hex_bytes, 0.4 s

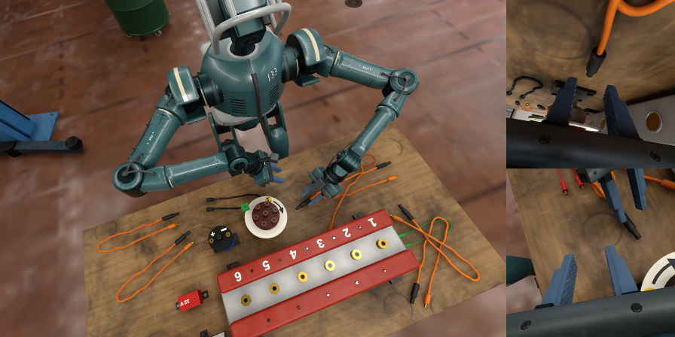R 40 782 343, 63 77 5, 17 -8 -98, 35. L 145 858 277, -56 75 -36, 54 0 -84, 33. Base. Camera 1711, -6 90 43, 100 7 0

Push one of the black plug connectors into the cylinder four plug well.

800800800800800800AE782780382D800800800BB8800800800
